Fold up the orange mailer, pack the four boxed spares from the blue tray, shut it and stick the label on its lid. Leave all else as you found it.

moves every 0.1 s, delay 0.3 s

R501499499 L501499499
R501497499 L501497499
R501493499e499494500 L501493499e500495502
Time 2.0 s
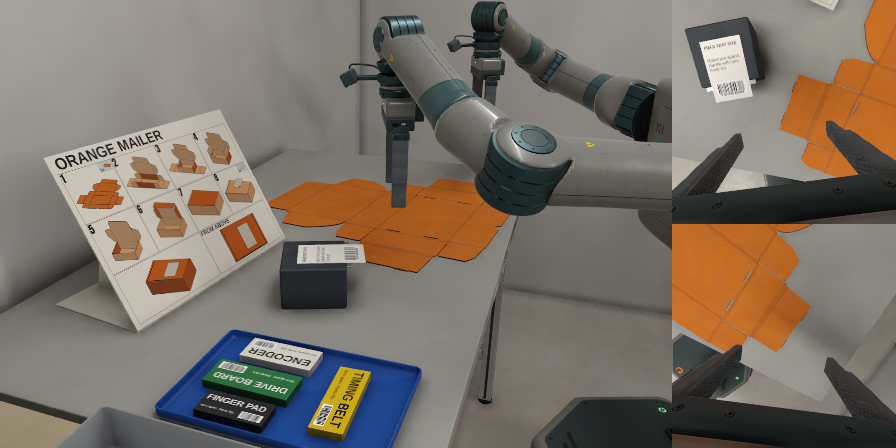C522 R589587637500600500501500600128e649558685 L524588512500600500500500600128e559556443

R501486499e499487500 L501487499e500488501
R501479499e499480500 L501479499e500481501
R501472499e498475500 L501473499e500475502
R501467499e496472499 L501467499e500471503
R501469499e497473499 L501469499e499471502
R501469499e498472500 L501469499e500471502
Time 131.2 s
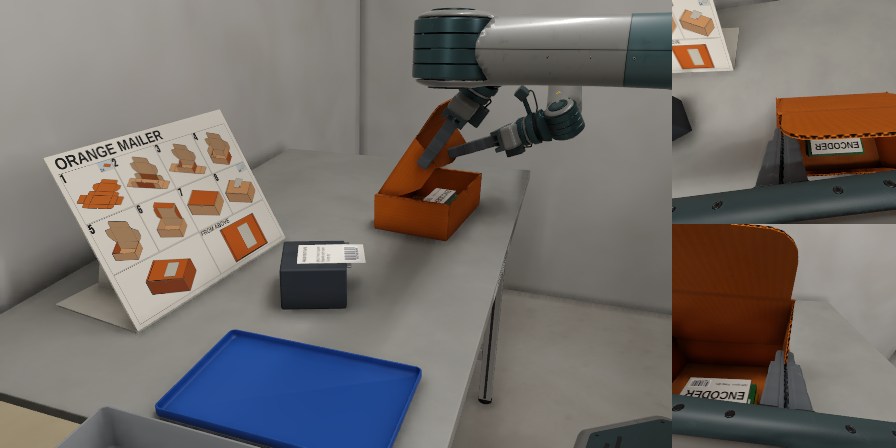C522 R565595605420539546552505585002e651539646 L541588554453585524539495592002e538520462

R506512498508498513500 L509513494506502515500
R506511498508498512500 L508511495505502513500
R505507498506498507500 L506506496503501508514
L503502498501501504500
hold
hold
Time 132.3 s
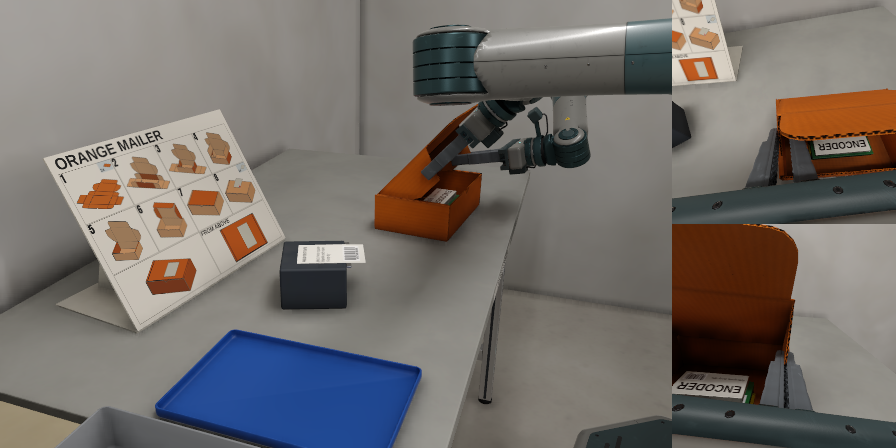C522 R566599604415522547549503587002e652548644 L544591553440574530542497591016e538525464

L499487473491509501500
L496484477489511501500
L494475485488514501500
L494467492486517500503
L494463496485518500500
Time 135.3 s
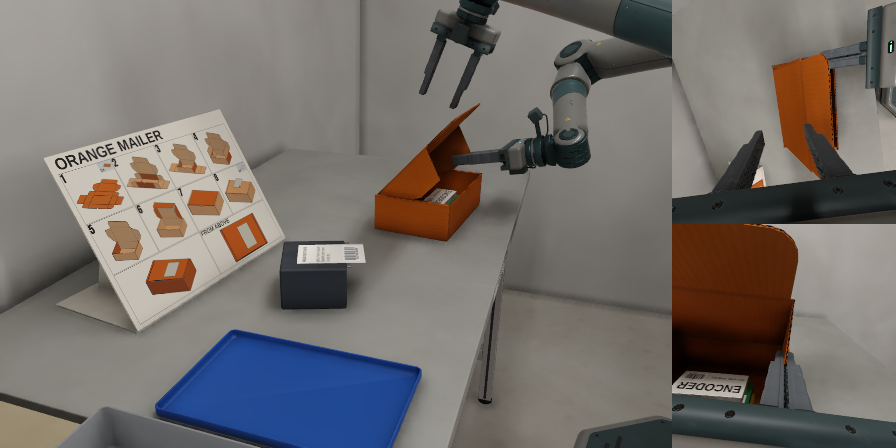C522 R566599604414522547549503587002e652549644 L552559580470594515584534458062e548490489

L506506495500501500500e499500498
L511512490
L517517488500501501500
L520519487501501502500
L519523489502500504500
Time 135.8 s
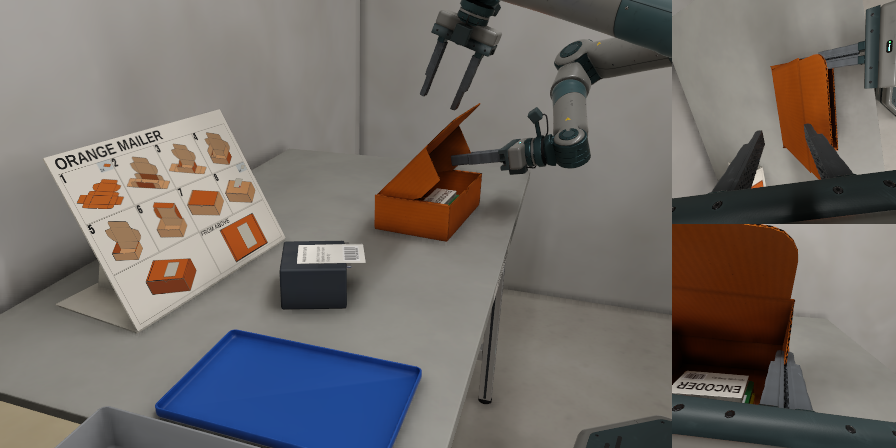C522 R566599604414522547549503587002e652549644 L553560580470594515584534457062e548490489

L517528490503500506500
L511533493504500507500
L504536496504500508500
L497533500504501508500
L491529503504501508500
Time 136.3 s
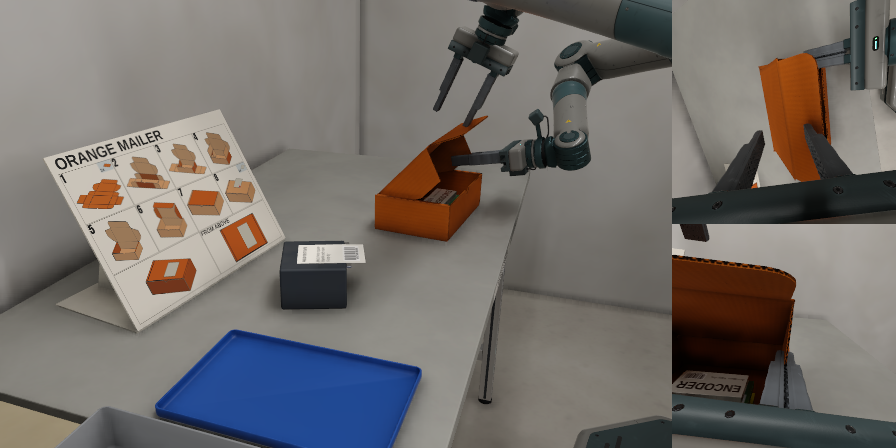C522 R567599604414521547549503587002e652549644 L559569576465592518582539458061e547491488

L487523505503500507500
L487518506502500506500
L492509503
R500500499499500500516 L500502499500500501500
L507496495500500499500e501495499
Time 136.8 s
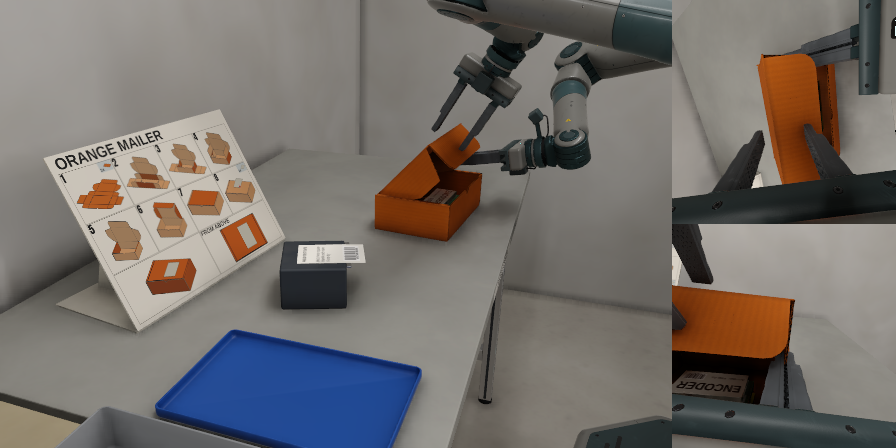C522 R567599604414522547549503587002e652549644 L557580577455586523577550460062e546498490

R503499497e499499500 L510493493499500498500
R519494488e505509500 L508494494
R535490480501499498500e517522502 L505496496
R545491486499498493500e533520511
R543492501497497487500
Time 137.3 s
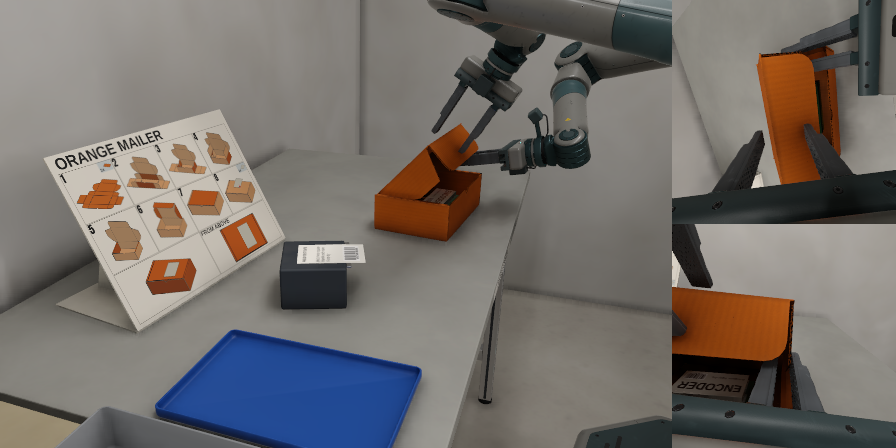C522 R567599604414522547549504587018e652549644 L558580576455586523577550460062e547499491

R532494522494497482500
R520495536491498480500
R504497541489499479500e540444528
R490499539488500478506
R474501534488500478500
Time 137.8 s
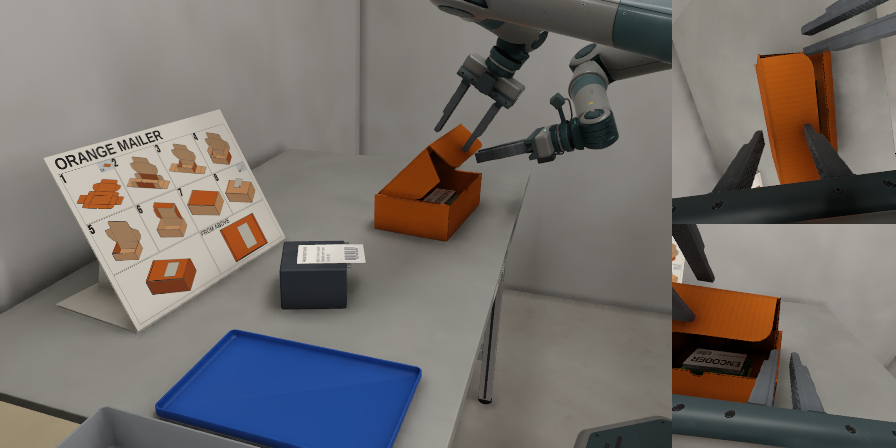C522 R582596604417537543546500589018e663551650 L559580576456587523577550460062e547497491

R462503529488500478508
R455503526488500478500e479459496
R452503524488500478508e468462491
R451502524488500478500e462466486 Le500501500
R451502523488500478508e457472481
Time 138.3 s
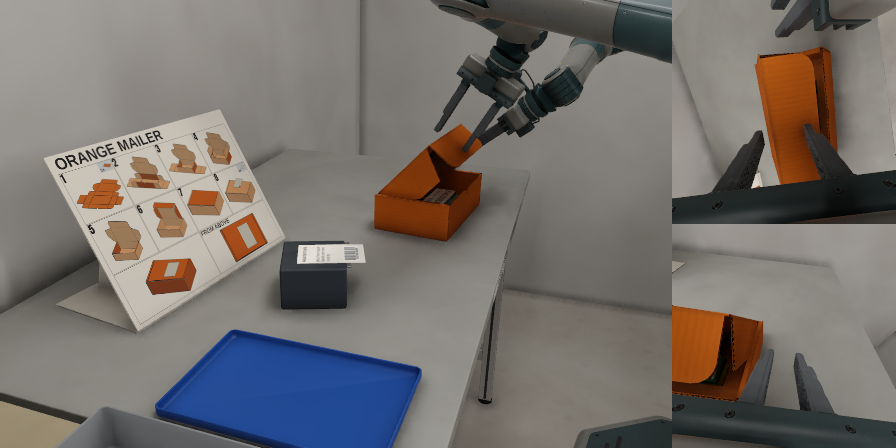C522 R574597619433566535546500589032e673530657 L559580576456587523577550460062e547497491

R451501522488500479500
R452502517488500479508
R453504504489500480500
R455507489490500482514
R460511468492500485500e437512453
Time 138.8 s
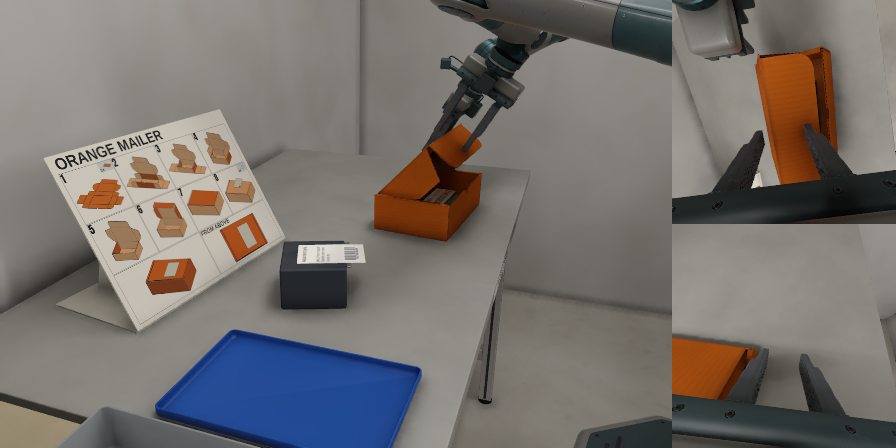C522 R554599630457588523546499589056e658517652 L559580576456587523577550460062e547497491

R465514453494500488517e440514450
R469516442495500490500e445514448
R473518438495500491518
R482522436494500489500
R492525438494500487505
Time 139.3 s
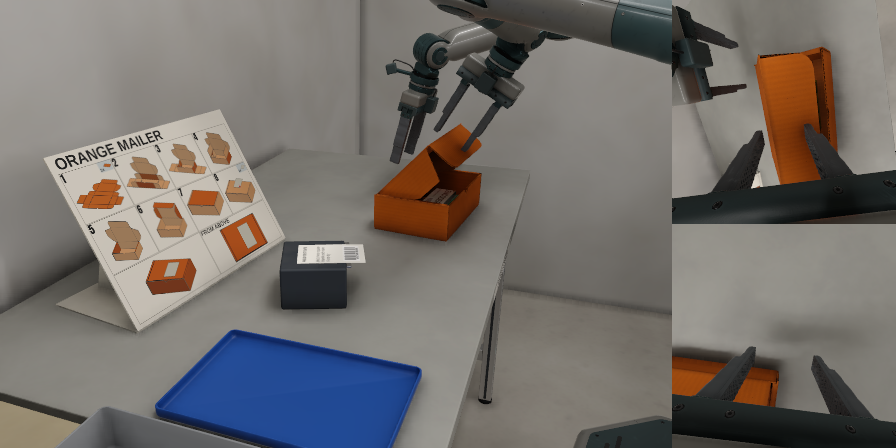C522 R537603621479597510546500589087e634519635 L559580576456587523577550460062e547497491

R501519453495500490500
R507511471 L500501499501500501500
L501506499503500505500
R506500496 L503513499505500511492
L504518499507500515500
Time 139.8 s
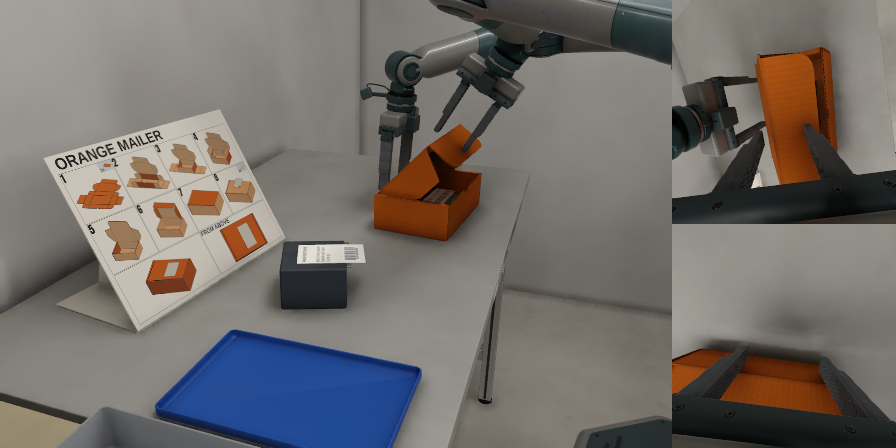C522 R531612598494600503546500589110e617526615 L559580576456587523577550460062e547497491

L503519499508500516497
L504519499508500514500
L504520498506500511500
L505522498504500507500
L505525498502500504500
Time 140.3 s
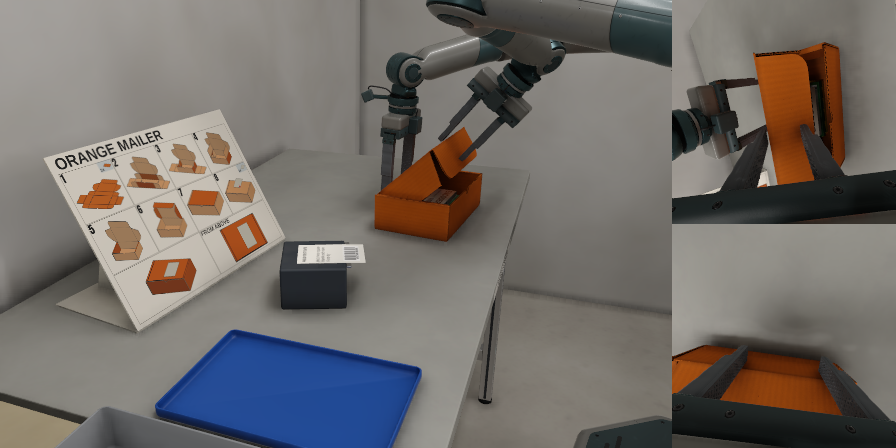C522 R532612597495600502546500589110e617527615 L560585575443577529568564465051e548501495

L504527498
L504527498
L502519499
hold
hold
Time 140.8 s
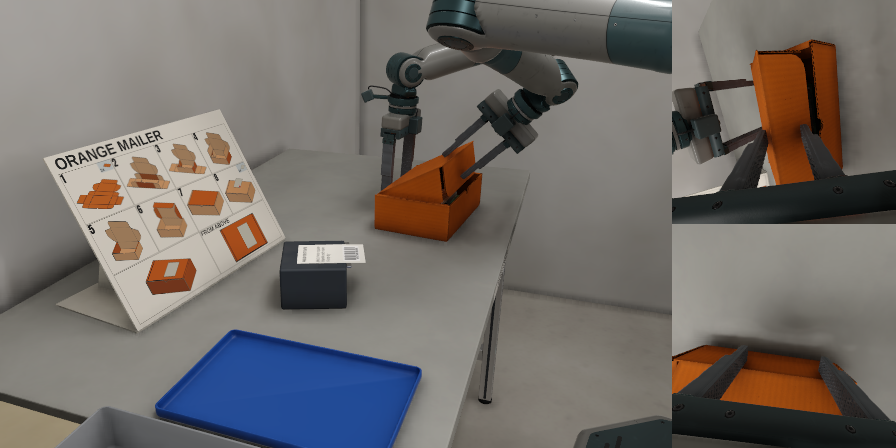C522 R532612597495600502546500589110e617527615 L562595574438571532563570467051e549510500

L499502500500500500497
hold
hold
hold
hold
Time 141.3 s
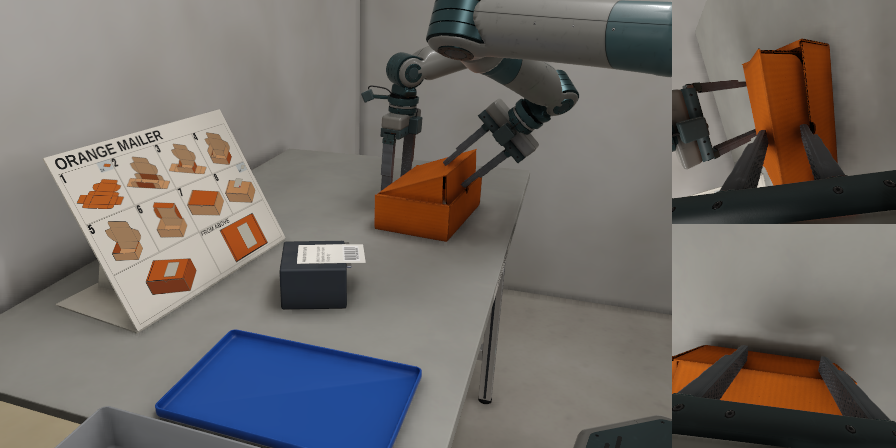C522 R532612597495600502546500589110e617527615 L562598574437571532563571468051e549514501

L503502499497500494500
L506503497493501488512
L507505496491501483500e494491485
L508507496490501482500
L508510497491500482500
L509516496491500482500
L508519497492500485500
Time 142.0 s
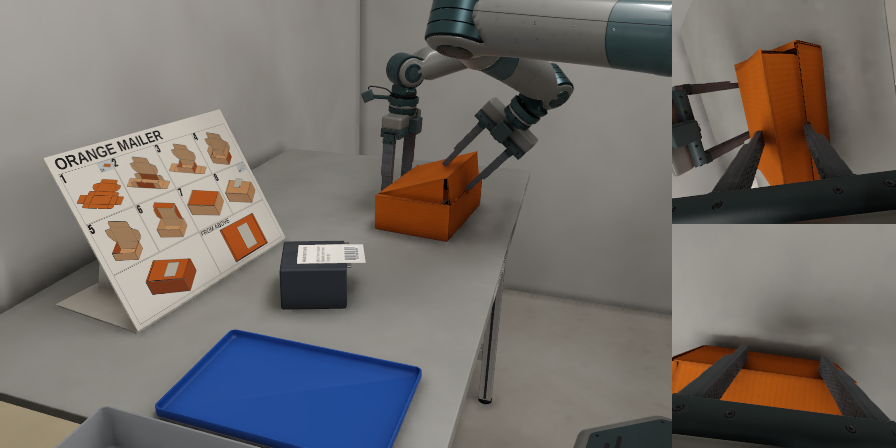C522 R532612597495600502546500589110e617527615 L564600573445578529569562463062e548512498

R501499501 L506520497494500488500
R498499502500501500500 L504518498
R496499504 L502515499
L501510499
hold
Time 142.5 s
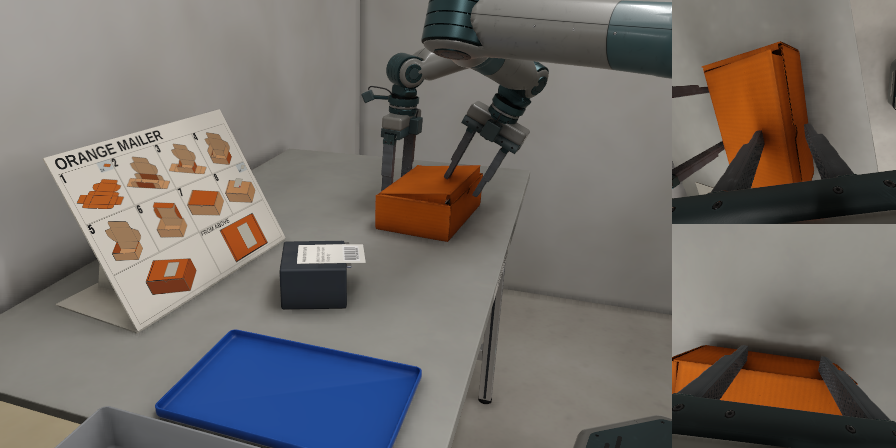C522 R532613597495600502546500589110e617527615 L566606572464591519581541457063e546513494

hold
hold
hold
R501496500e497497496 L501498499e500498501
R501491500e497492496 L501493499e500492501
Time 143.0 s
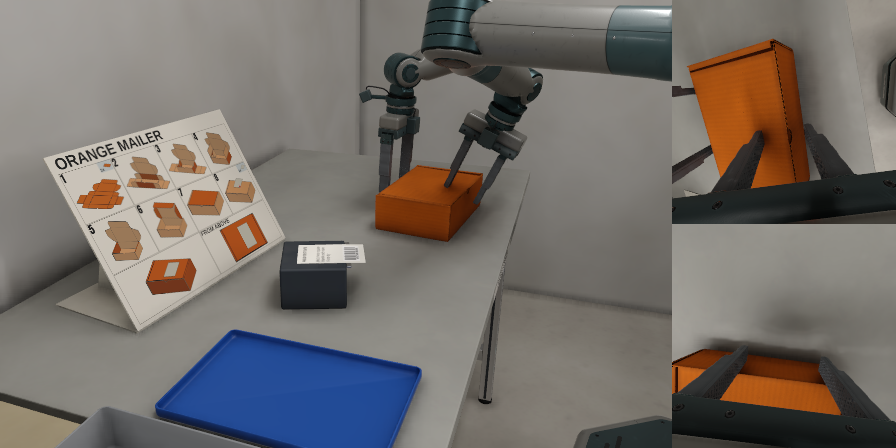C522 R531613598495600502547500588110e616527614 L566609572466592518582538457063e546516494

R501483500e497485496 L501485499e500485501
R501477499e498480496 L501477500e500479501
R502470499e498474496 L501470500e500473500
R502465499e498470497 L501465500e500469500
R501462500e498468497 L501462499e500466499
R501465500e498472497 L501465499e500470499
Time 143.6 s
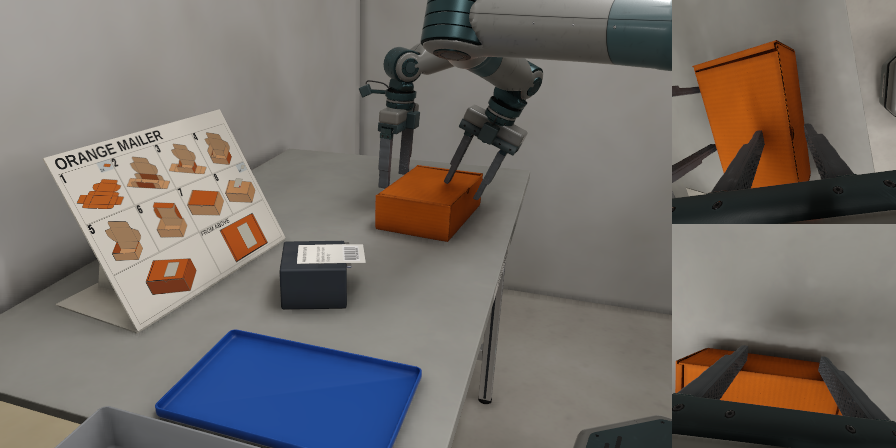C522 R531608598495600502547500588110e616523614 L566606572467593518582538457062e546512494

R501469500e498475497 L501469499e500472500
R501473499e498477496 L501472500e500475500
R501472499e498476496 L501472500e500475500
R501471499e498475496 L501471500e500474500
R502470499e498475496 L501471499e500474500
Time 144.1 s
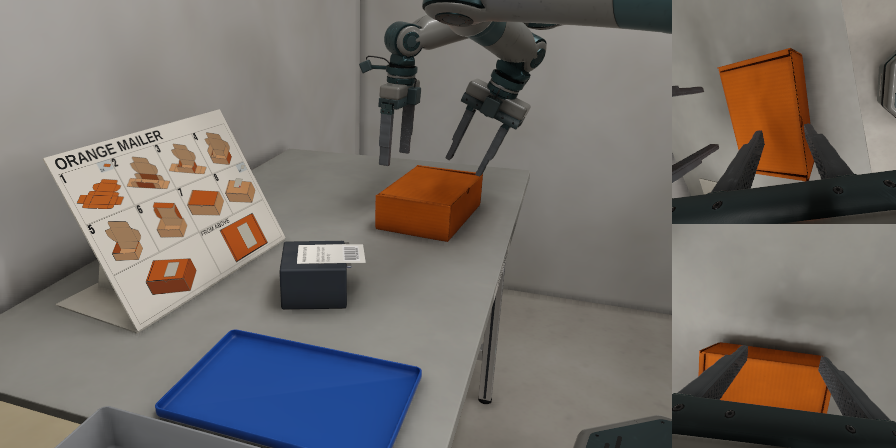C522 R531596598495600502547500588110e616510614 L567593572467593518582538457062e546499494

R502471500e498475496 L501471499e500473500
R502470500e498474496 L501470499e500472500
R501469500e498473496 L501469500e500472500
R501469499e497473496 L501469500e500472501
R501470499e497473496 L501470500e500472501
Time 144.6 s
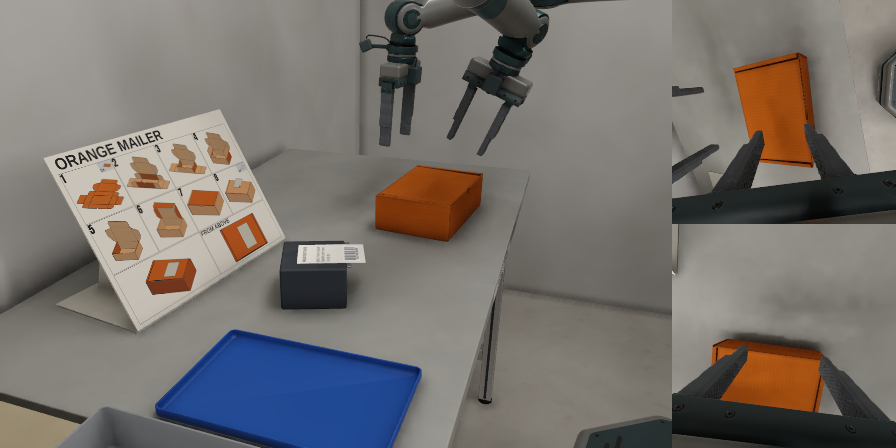C522 R531585598495600502547500588110e616499614 L567582572467593518582538457062e546488494

R502471499e497475496 L501471499e500473500
R502472499e498475496 L501472499e500474500
R501474500e497477495 L501475499e500476500
R501480499e497481495 L501480499e500480501
R501487499 L501487499
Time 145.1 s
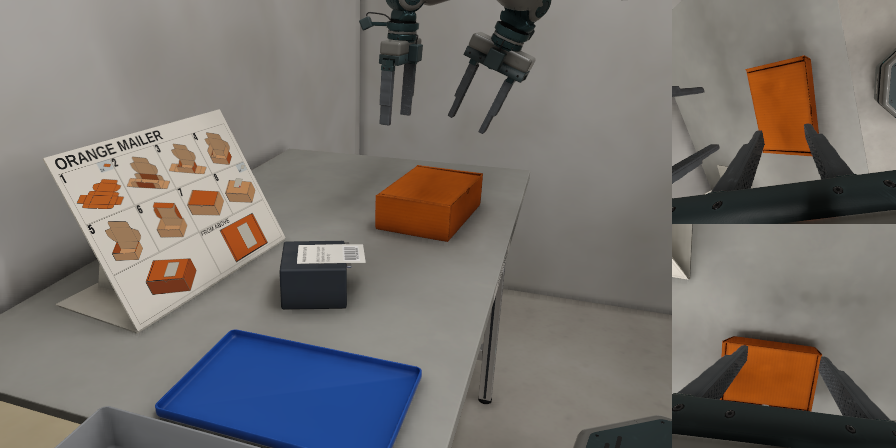C522 R531572598495600502547500588110e616487614 L566569572467593518582538457062e546476494

R502493499
hold
L501498500
hold
hold
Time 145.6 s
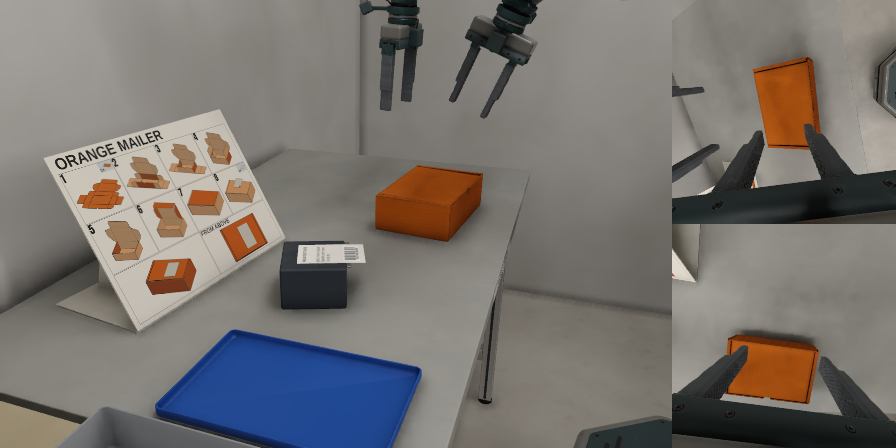C522 R531565598495600502547500588110e616479614 L567562572467593518582538457062e546468494

R509513502500500499500 L491505479501497505500
R516529505499500498464 L480513459502495510495
R522543508499500497500 L472519442503493515500
R523546508499499497460 L469520437504492517492
R523547508499499498463e508528505 L469520435504491517500e489521467
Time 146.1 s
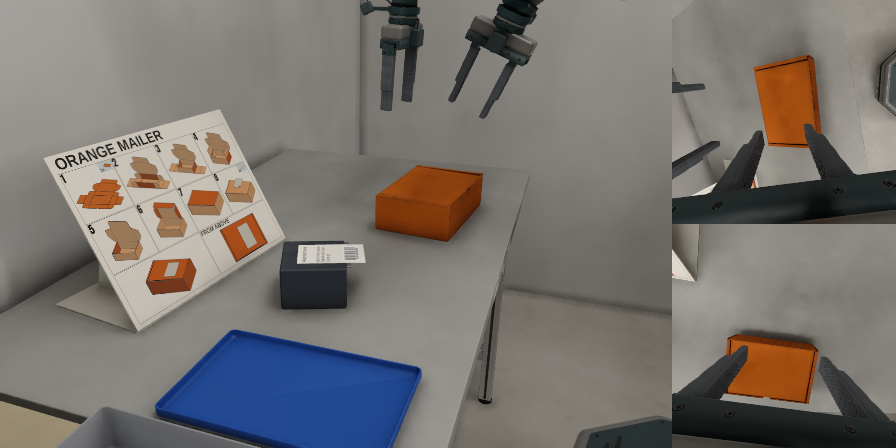C522 R531565598495600502547500588110e617479614 L566562571466592518582539457062e545468494

R523545508499499498460e508526504 L470520435504491517496e491523466
R518532506499500498464 L470520435504491517500e493526467
L470520435504491517495e495529467
L470520435504492517500e495536457
L470519435504492517496e498545448
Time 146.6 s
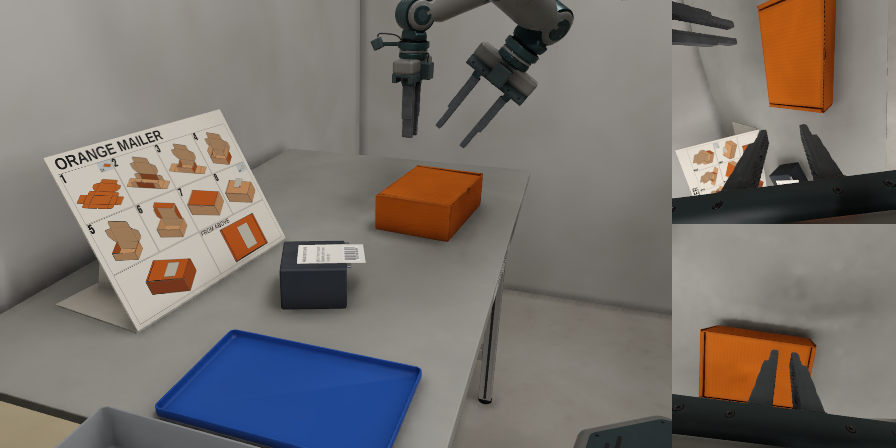C522 R541585602499600501546500589004e620489618 L552571544443580517574560470049e541475480

L471519435504492517500e503555438
L471519434504491518496e509561429
L471520434504491518500e516561425
L471521436504491518495e522558424
L471525442505491520500e528558433
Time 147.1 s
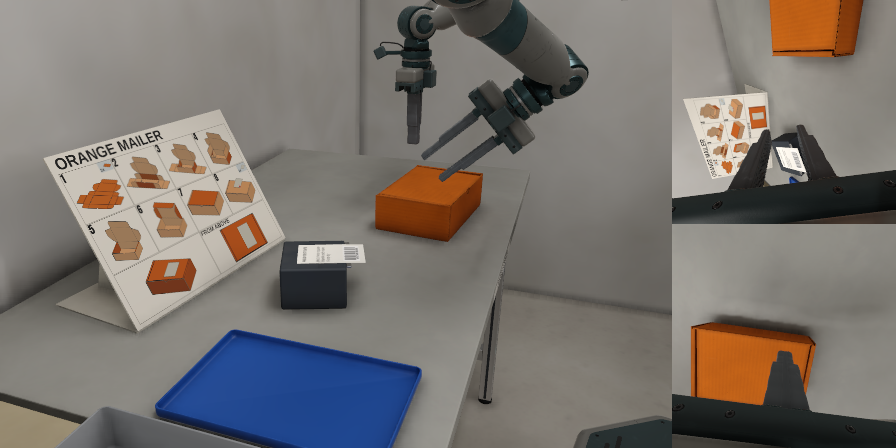C522 R542588602500600500546500589000e621492619 L541579520426566514563575481040e539491461

L471529450505490521497e534560447
L472534463505489523500e536563469
L476535477505490522500e533558491
L485526488504493516500e523541503
L493514496502496509500e512522506
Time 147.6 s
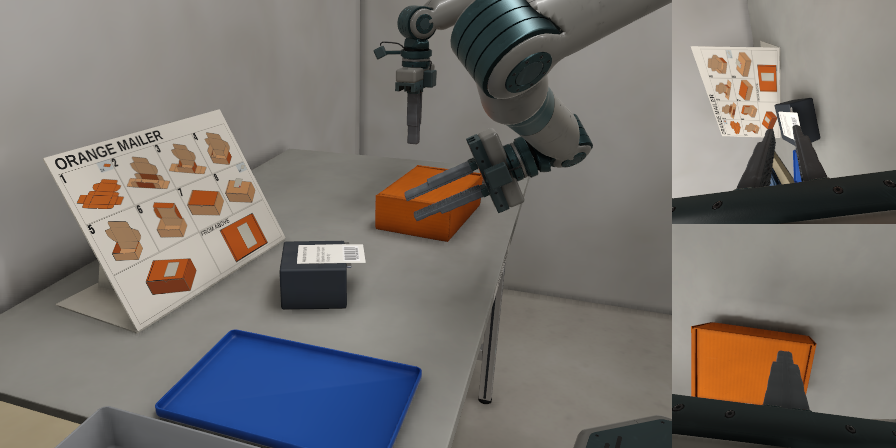C522 R542588602500600500546500589000e621492619 L527590494409541505541591494028e548515433

hold
hold
hold
hold
hold
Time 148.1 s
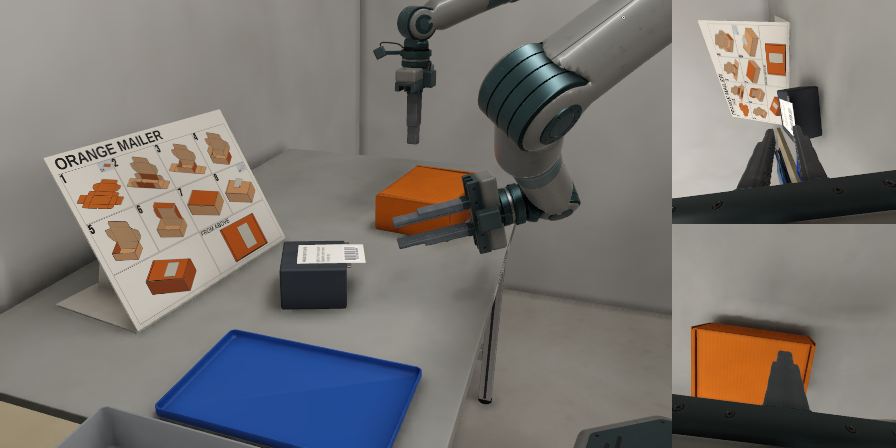C522 R542588602501600500546500589000e621492618 L522599489403524498524597500028e557531431

hold
R502499501 L501499502
R502499502
L501498502
R502499501
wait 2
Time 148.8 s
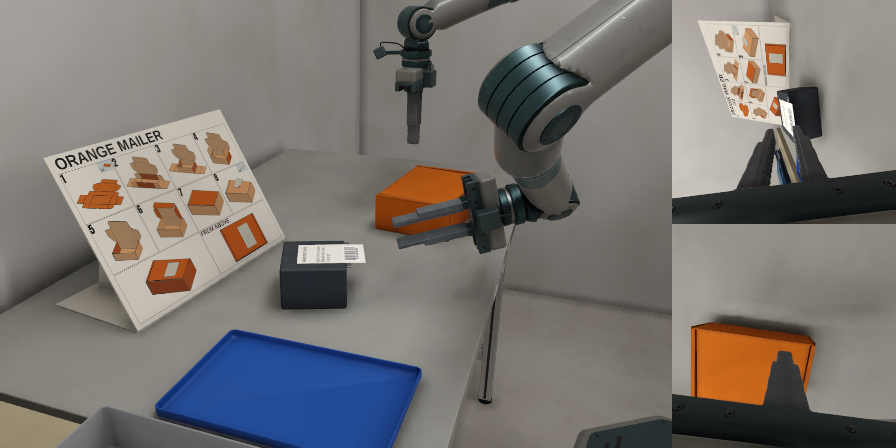C522 R542588602501600500546500589000e621492618 L522599489403524498524597500028e557531431

L493508499500501507500
L483517497500501514500e516524506
L472523496500501517500e519529509
L465521496500501515500
L463514497500501511500
L466507499
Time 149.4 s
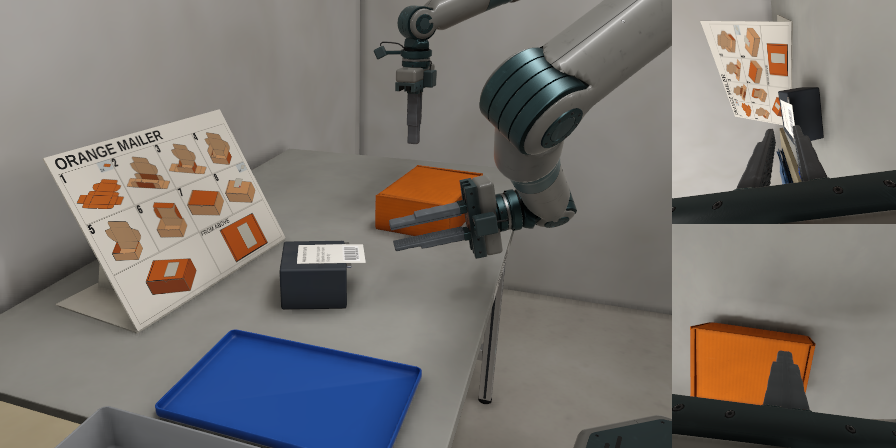C522 R542588603500600500546500589000e621492619 L520601489402519498519598500028e558533432

L476502499
hold
hold
hold
hold
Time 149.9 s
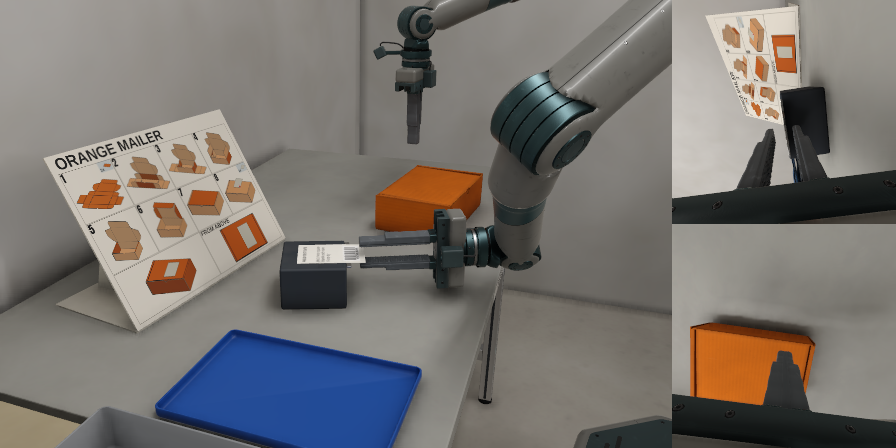C522 R542588603501600500546500589000e621492619 L506607488400504499504600500028e562539435

L501499501500500500472
hold
hold
hold
hold
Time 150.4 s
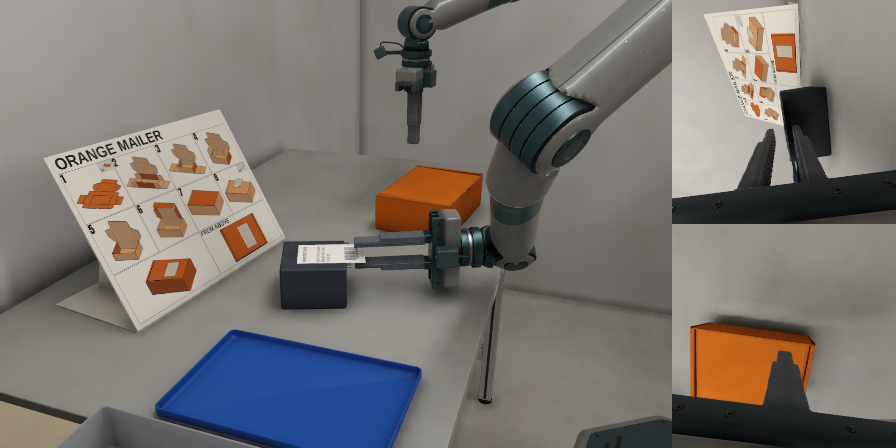C522 R542588603500600500546500589000e621492619 L504607488400504499504600500014e562539435

hold
L501493500
L503484500
L509467501500500499500e488481490
L518454504500500497500e484473485
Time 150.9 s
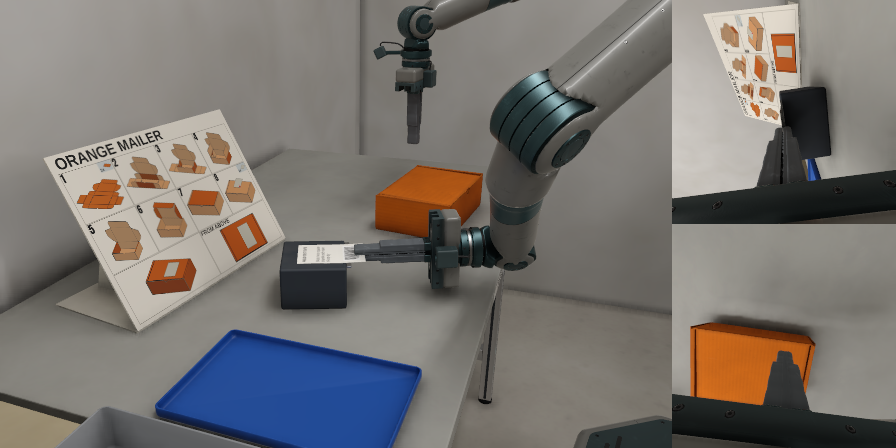C522 R542588603501600500546500589000e621492619 L504607488400504499504600500000e562539435

L526449514500502496500e485475489
L533454527499504496500e495489491
L536468543499507497500e507510499
L537482554499509499500e518527506
L537492561500510500500e524536513
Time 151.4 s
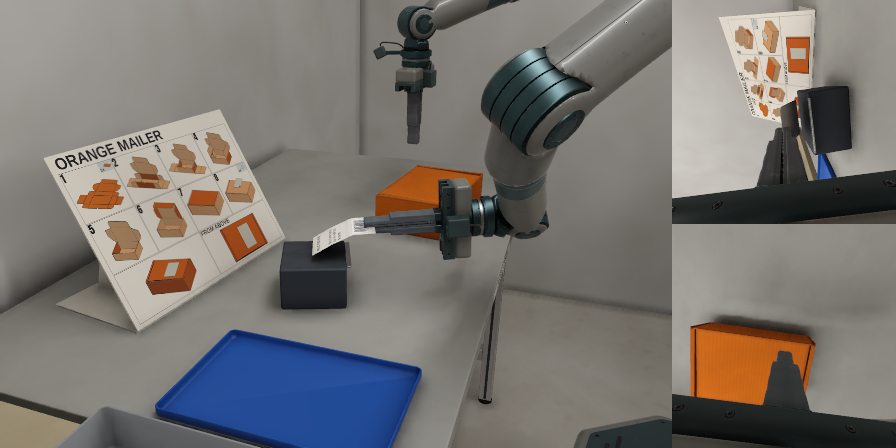C522 R542588603501600500546500589000e621492619 L510593491400508500508600500000e558532431

L537496563500510500500e521533523
L537497564500510500500e515526532
L537498564500511500500e514524535
L537499564500511499500e516524535
L537499564500511499500e515521536
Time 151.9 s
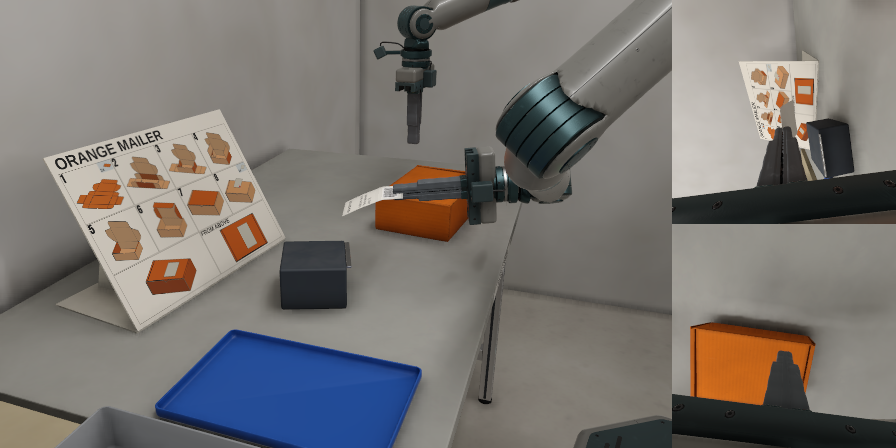C522 R542588603501600500546500589000e621492619 L524587513401511512511599498000e563540433

L537498564500511499500e513516540
L538498564500511499500e511512544
L538499564500511499500e511510545
L537499564500511499500e511508546
L537499563500511499500e512507546
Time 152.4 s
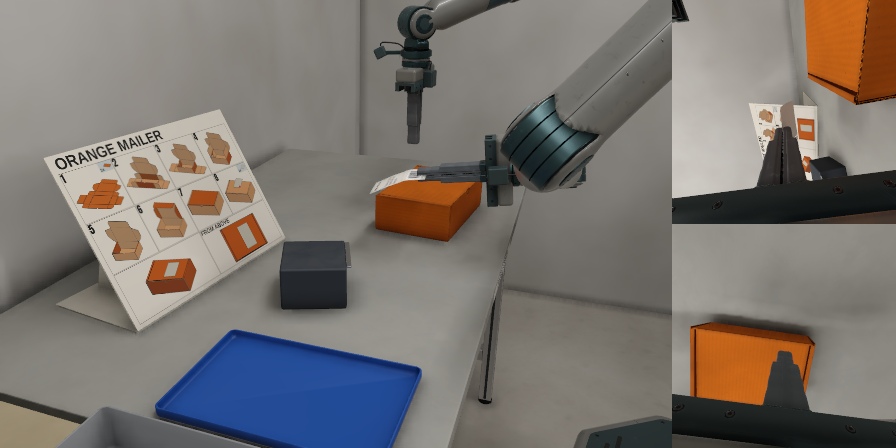C522 R542588603500600500546500589000e621492619 L538587539404512526512599496000e569549447

L537500562500510499500e513505546
L535507559500510499500
L532514552500509499500
L522514535
L513508519
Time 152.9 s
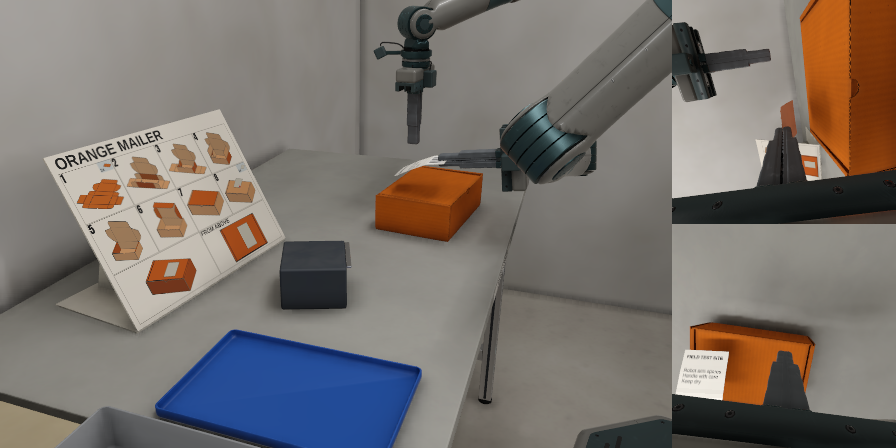C522 R542588603501600500546500589000e621492619 L553587565409513539512599495000e574553466

hold
hold
hold
hold
hold
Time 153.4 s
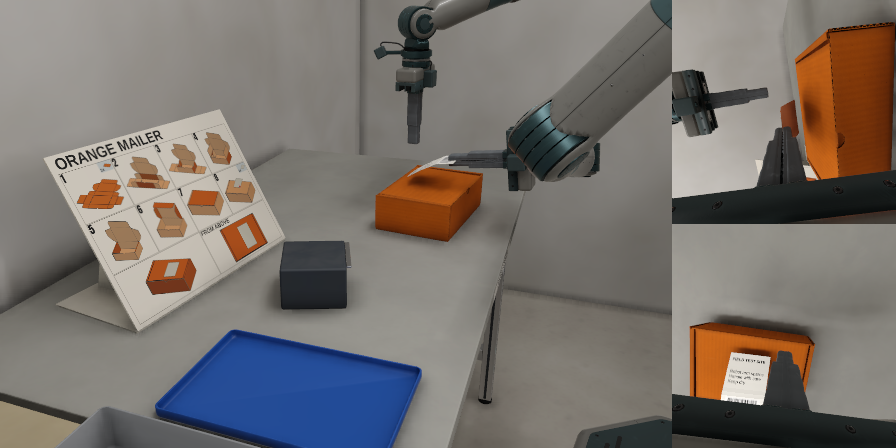C522 R542588603500600500546500589000e621492619 L560591577412514545512599494000e580555476

L500499499
L500499497
hold
hold
hold
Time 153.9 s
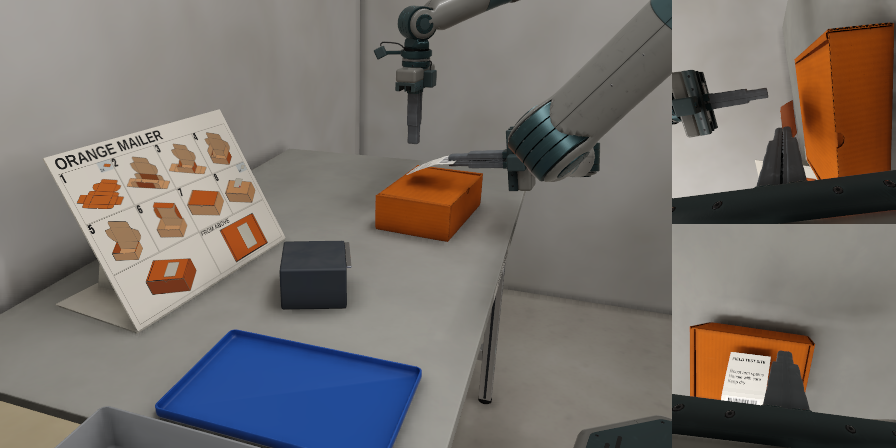C522 R542588603500600500546500589000e621492619 L559591576412514545513599494000e580555476

hold
R502510481 L500512500
R502522462 L500523500e507504504
R502535448 L500528500
R502539449 L500524500500501500500
R502541463 L500515500
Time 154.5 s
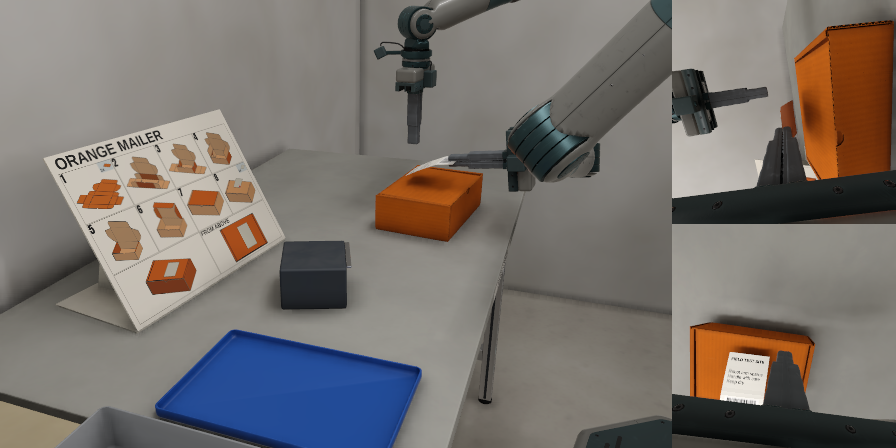C522 R542588602500600500546500589000e621492618 L559592576412514545513599494000e580555475

R502538479
R502526492 L501502500
R502514498 L501500500500500500514
hold
hold
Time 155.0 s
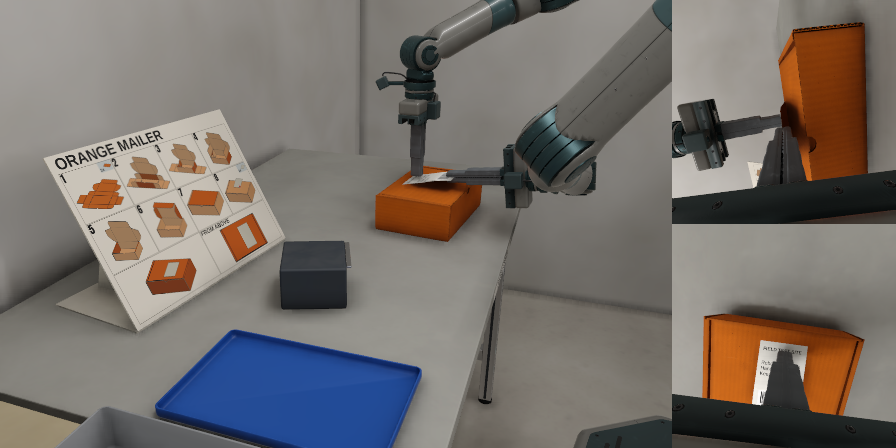C522 R543604585501600500546499589000e617502608 L559601576412514546512599494000e583557477

hold
hold
hold
hold
hold
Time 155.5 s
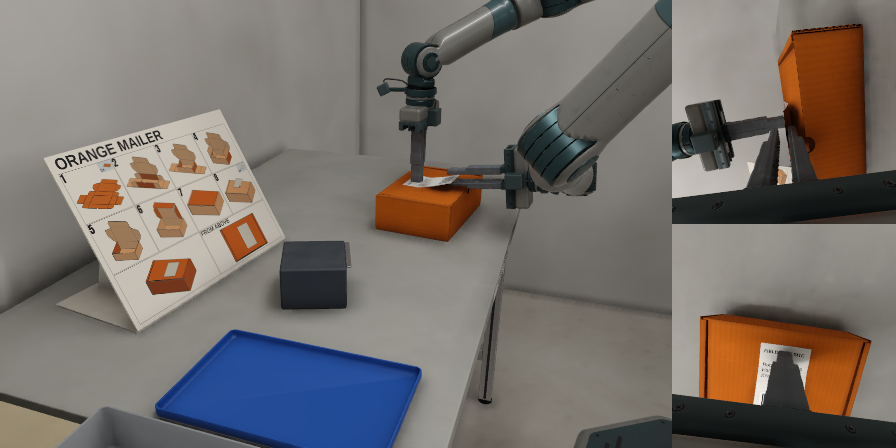C522 R543606585500600501546499589000e617504607 L559601576412514546512599494014e583557477

hold
L499500500
hold
hold
hold
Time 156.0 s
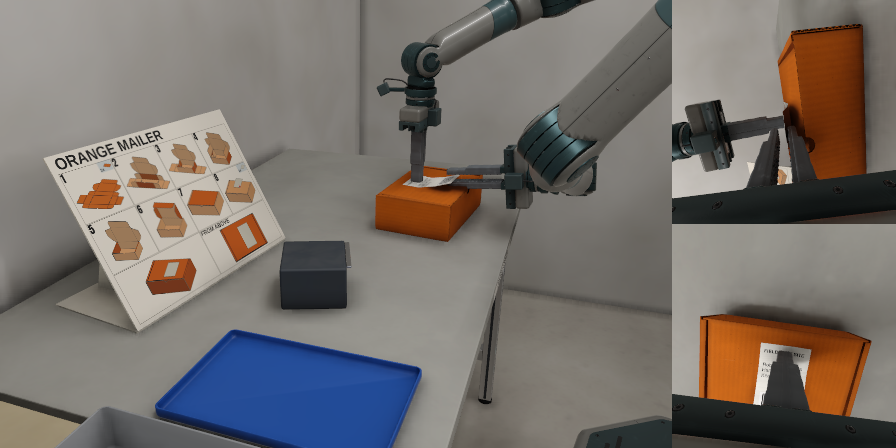C522 R543606585500600501546499589000e617504607 L559601576412514546512599494014e583557477

L512497493
L524493487
L537481480e503505489
R502505499 L541471478e501504490
R502496499e499496500 L531473483
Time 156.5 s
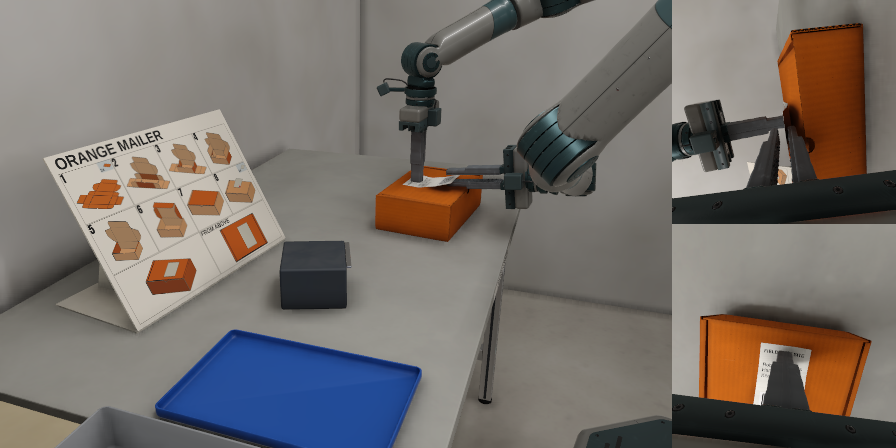C522 R543606585500600501546499589000e617504607 L559601576412514546512599494014e583558476

R504487498e499489505 L517483490
R514483492
R524482488
R528493486
R522504489
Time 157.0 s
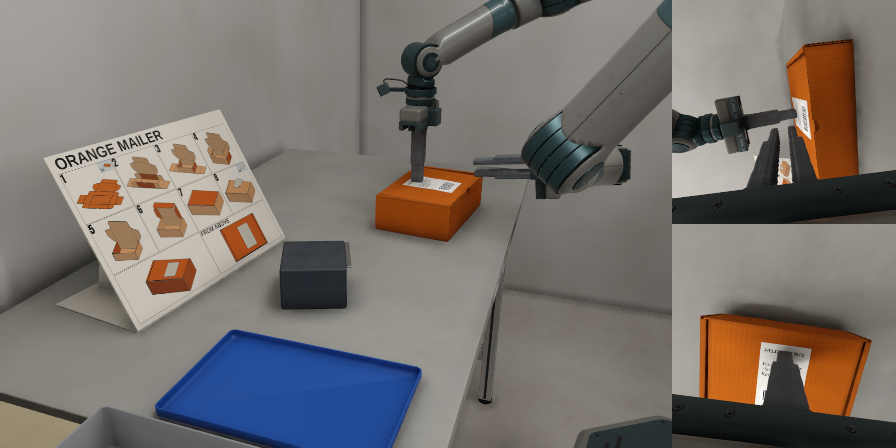C522 R543606585500600500546500589000e617503608 L572593569412515546513599493014e584559473

R513515494
R506521497 L500500499
R502517499
R501508498
R502496498
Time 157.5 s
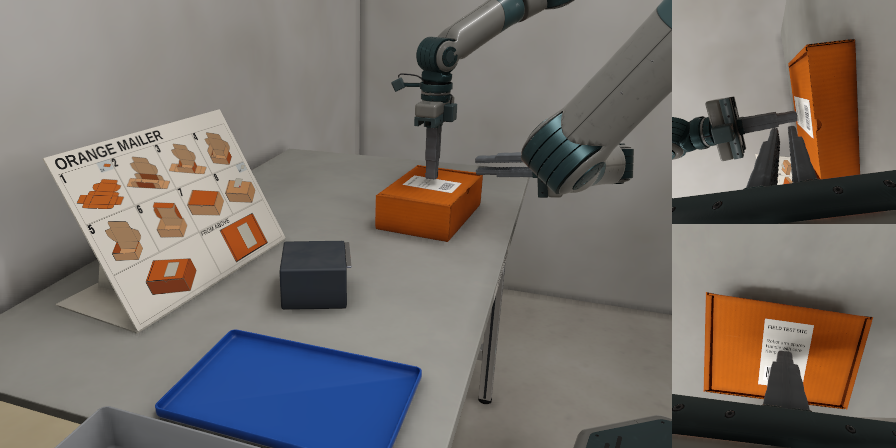C522 R551604581500600500546500589000e620500614 L573592569412514546512599494014e584559473

R505486497e500490505
R515482492e504485512
R524482487e507484516
R527493486
R522505489
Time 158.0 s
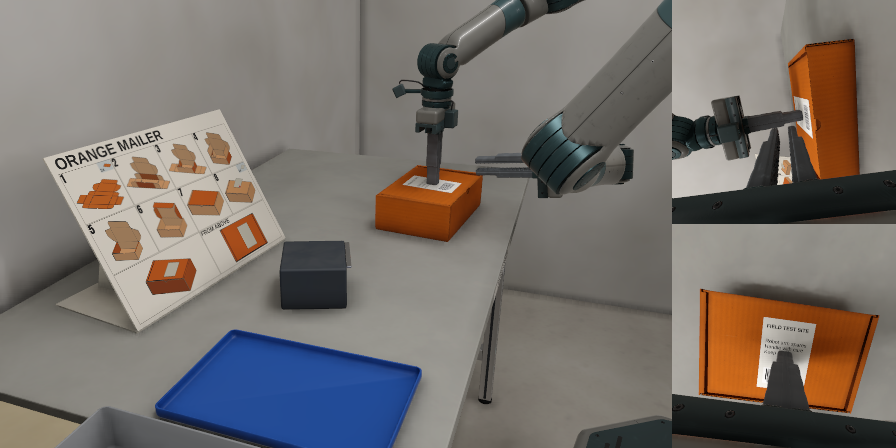C522 R551606580500600500546500589000e621502614 L573593569412514546512599494014e584559473

R512515494
R506521497
R502517499
hold
R502506499
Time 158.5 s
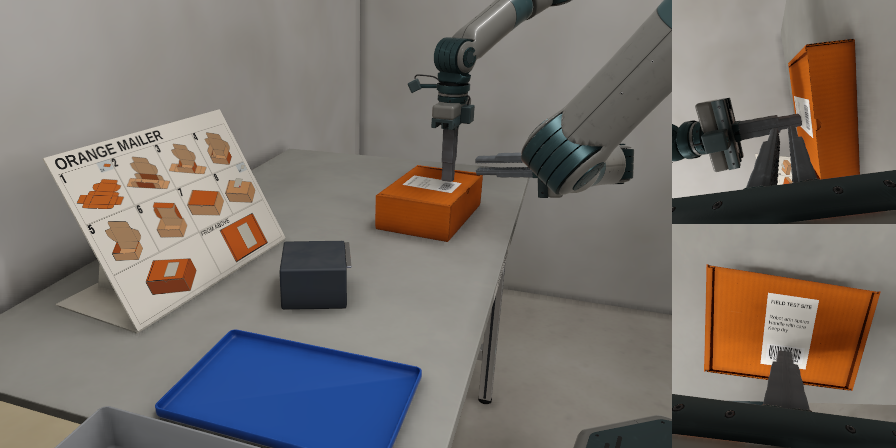C522 R559603576500600500546500589000e623499618 L573592569412514546512599494014e584559473

hold
hold
hold
R502494499
R502481502
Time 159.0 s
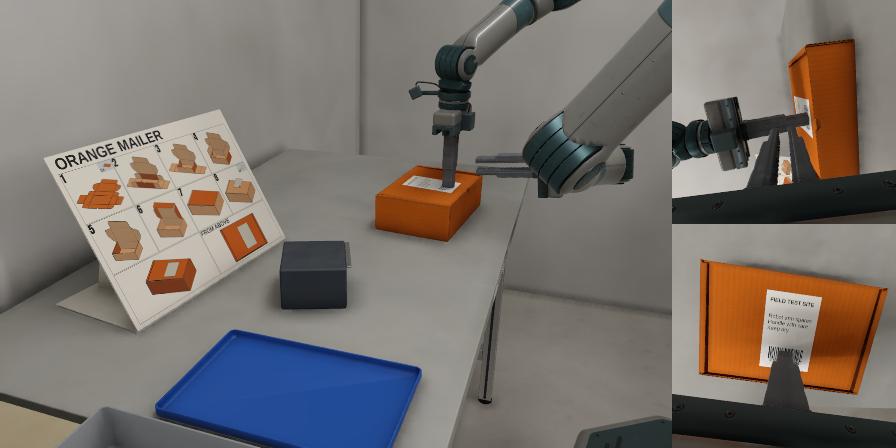C522 R559606576500600500546500589000e623501617 L573592569412514546512599494014e584559473

R502465515e506476516
R502451531500500500540e511466525
R504446543500500500540e516463530
R505448546500500500540
R503462534500500500513
R502479519
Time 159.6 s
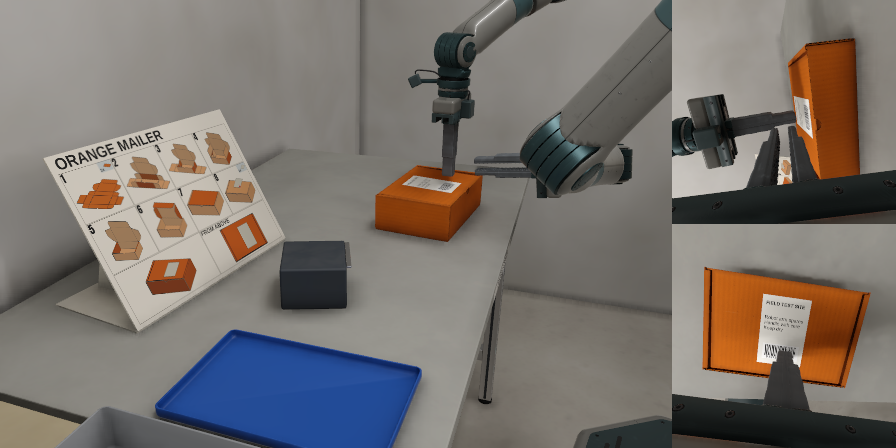C522 R559598580500600500546500589006e625495622 L572592569412514546512599494014e584559473

hold
hold
hold
hold
hold
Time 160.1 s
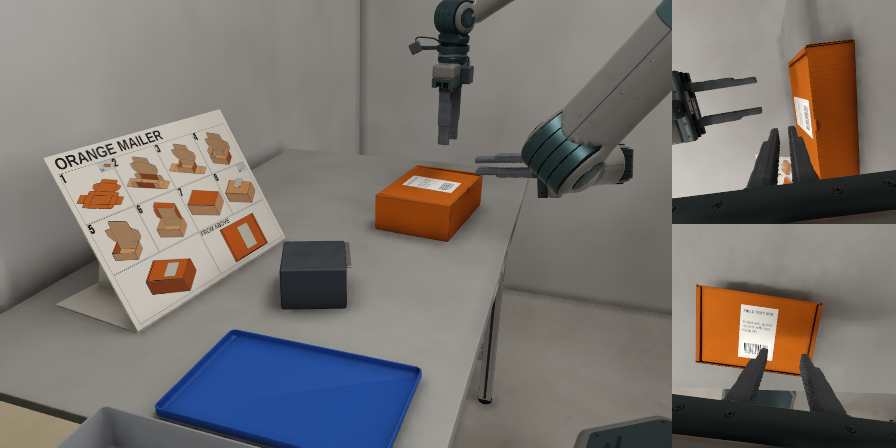C522 R561585592500600500546500589050e630486630 L573592569412514546512599494014e584559473

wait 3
R500499498
hold
R500499498
hold
hold
